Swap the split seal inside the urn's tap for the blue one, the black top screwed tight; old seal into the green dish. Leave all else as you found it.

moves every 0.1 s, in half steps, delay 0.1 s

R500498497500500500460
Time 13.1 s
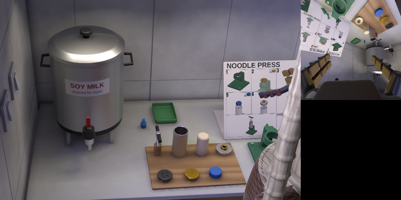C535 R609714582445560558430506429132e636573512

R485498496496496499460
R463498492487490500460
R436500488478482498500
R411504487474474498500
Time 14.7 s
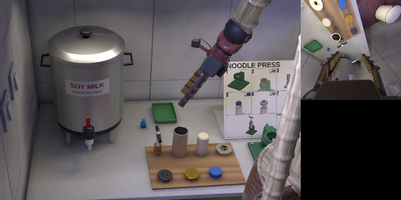C535 R536722572452588498475484404075e596570527

R397512486510482487500
R397512486510482487500
R397514486513484487500
R399516487513484487500
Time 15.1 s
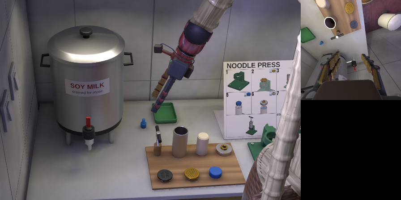C535 R513726569462593498487493401075e580574526

R399516487515484487500
R397516489518484486500
R397516489518484486500
R399516487519484485500
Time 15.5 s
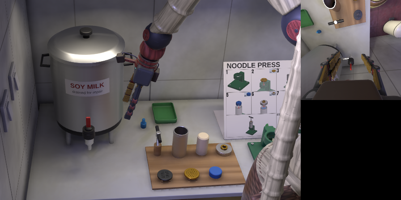C535 R490730567473596505499505400075e563580524

R403518488521486486500
R407518489521486486500
R422514493520488488500
R444510494515492491500
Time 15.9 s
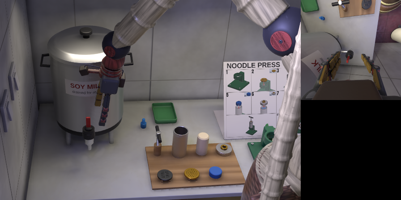C535 R468735565483597517511519402075e547590519

R470504497508496496500
R491498498504498501500
hold
hold
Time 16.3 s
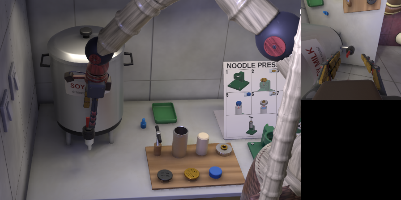C535 R462736564486597522515524404075e540595516

R502496497500500500500
hold
R500500500498502499484
R499508507492514497500
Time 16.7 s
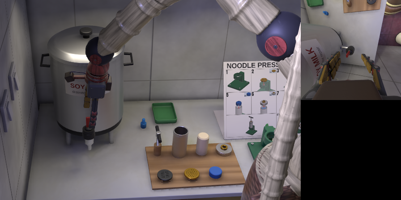C535 R462736564486597522515524404075e540595516

R495520514484528495500
R488536521475542490500
R484550523470548489500
R488566519476540492500
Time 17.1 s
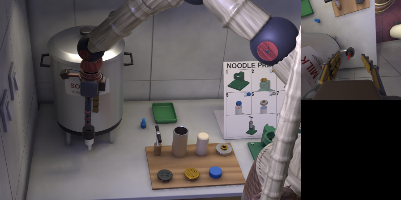C535 R460743567496599510492510401068e536604521

R494570511484526495500
R502558501493514499500
R504540498
R505518496
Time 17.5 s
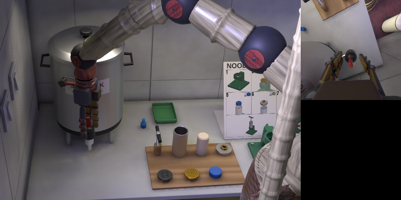C535 R458757570501600499475500403059e530620529

hold
hold
hold
hold
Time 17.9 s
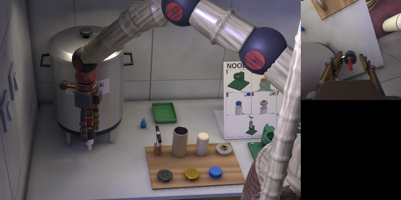C535 R458759570500600500475500403059e530622529

hold
R505494496
R505492496
hold
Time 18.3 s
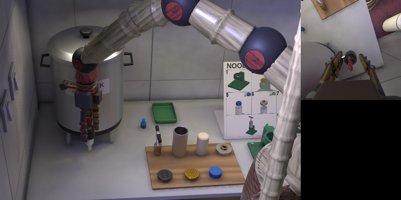C535 R458759570500600500475500403059e530622529

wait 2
R503494500500500500460
R504494498500500500460
R504496498500500500460
R504496498
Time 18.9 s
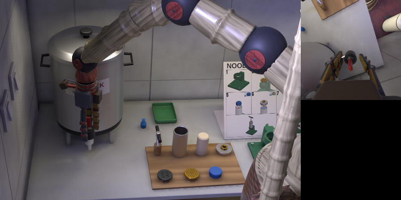C535 R458758570500600500475500403059e530621529

hold
R503496500500500500460
R504496498500500500460
R504496498500500500460
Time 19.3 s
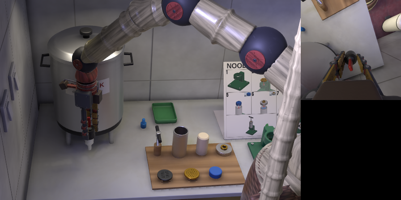C535 R458758570500600500475500403040e530621529

R502496497500500500490
R502496497500500500490
R502496497500482500490
R503496500499438502500
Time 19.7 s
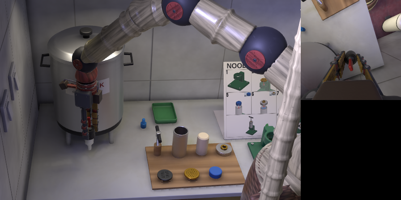C535 R458758570500600500476500403039e530621529

R503496500499400502500
R503496500499384502500
R501496498499384502500
R501496498499384502500
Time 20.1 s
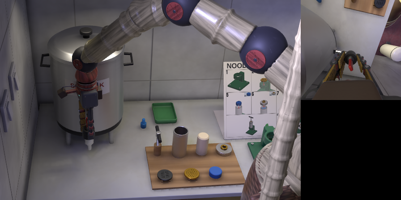C535 R458758570500600500546500411039e530622529

R501496498499384502500
R501496498499384502500
R501496498499384502500
R502496497499386502500
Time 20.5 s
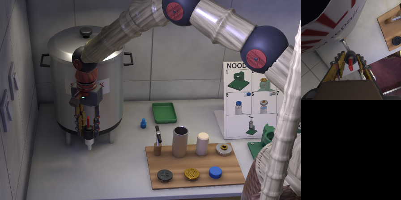C535 R458758570500600501597500477039e530622529

R502496497499386502500
R502496497499384502500
R502496497499384502500
R504496498497384500500
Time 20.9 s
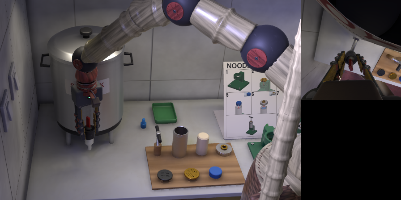C535 R458758570500600501581500558039e530622529

R504496498497384500500
R504496498499386502500
R504494498499386502500
R504492498499384502500
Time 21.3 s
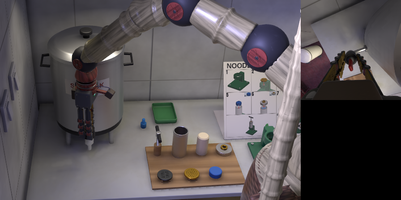C535 R458758570500600501510499600039e530622529

R504488498500402500500
R504488498500446500500
hold
hold
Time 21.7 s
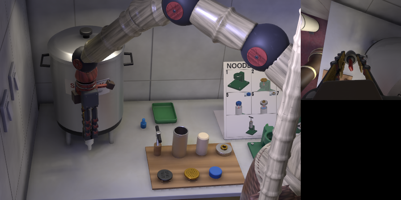C535 R458758570500600501455499589039e530621529

R504488498498500499515
R504488498498500499511
hold
hold
hold
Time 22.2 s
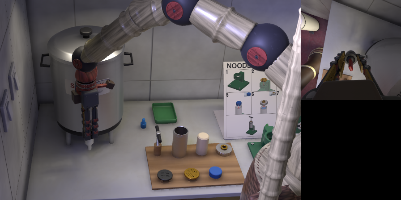C535 R458757570500600500455500589042e531621529

hold
R502502501500504500500
R502500501500538500500
R503498500500584500500
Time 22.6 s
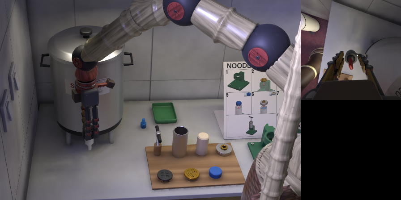C535 R458757570500600500458500591050e530621529

R504496498500610500500
R504496498500616500500
R504496498500616500500
R501496498500614500500
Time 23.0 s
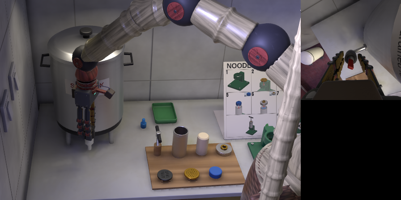C535 R458757570500600500536500593050e531622529

R501498498500614500500
R504498498501616498500
R504498498501616498500
R504496498500614500500
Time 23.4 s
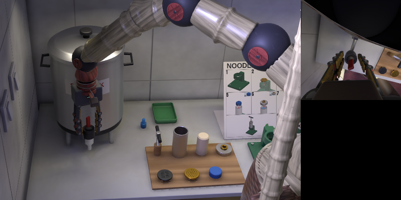C535 R458758570500600500594499534050e530622529

R504496498500614500500
R503496500500616500500
R501498498500616500500
R504498498500616500500
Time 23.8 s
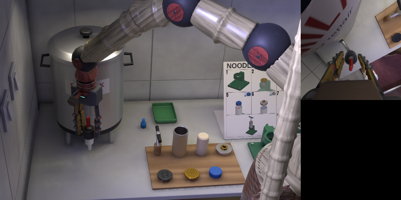C535 R458758570500600500587500451050e530622529

R504496498500614500500
R503496500502614501500
R503496500500616500500
R502498497500612500500
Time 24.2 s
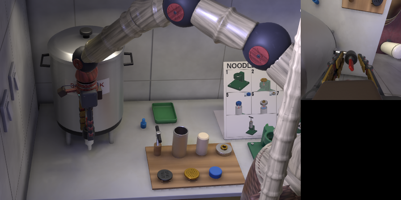C535 R458758570500600500520500402050e531622529

R502496497500576500500
R504496498500532500500
hold
hold
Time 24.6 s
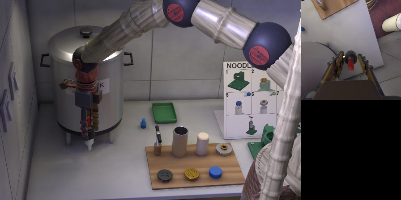C535 R458758570500600500475500403050e531623529

R503496500500498500460
R501496498500498500460
R502496497500500500460
hold
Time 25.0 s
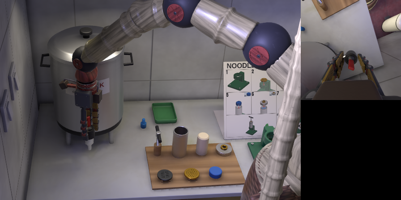C535 R458758570500600499475499403050e531623529

R504496498
R503496500502500501460
R503496500502500501490
R503496500500500500490
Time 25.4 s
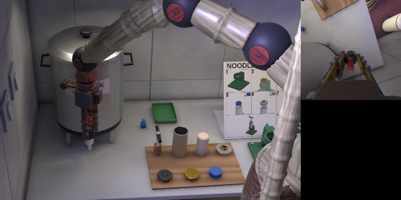C535 R458758570500600500475500403040e531623529

R503496500500500500490
hold
R503496500500496500500
R503496500500460500500
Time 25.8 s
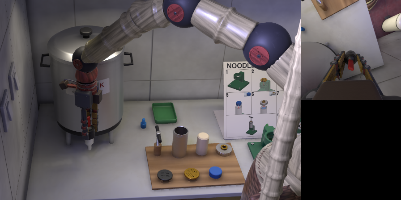C535 R458758570500600500475500403039e531623529

R503496500502416501500
R503496500502392501500
R503496500500386500500
R503496500502384501500
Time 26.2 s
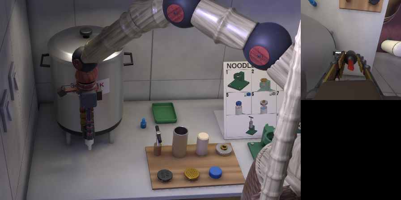C535 R458758570500600500536500407039e531623529

R503496500502384501500
R503496500499384502500
R503496500499384502500
R503496500500384503500
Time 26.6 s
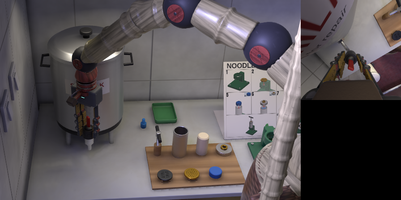C535 R458758570500600500594499466039e531623529

R501496498502384501500
R501496498500386503500
R501496498499386502500
R501496498499384502500
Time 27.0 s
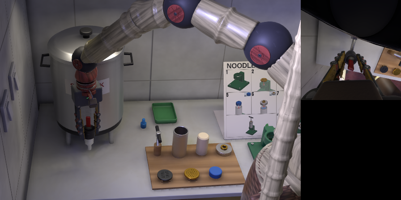C535 R458758570501600500587499549039e531623529

R501496498499384502500
R501496498499384502500
R501496498499384502500
R502492497499384502500
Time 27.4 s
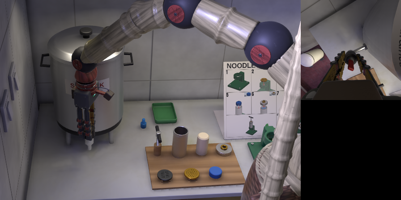C535 R458758570501600501520499598039e531623529

R504490498499388502500
R504488498497424500500
R504488498497468500500
hold
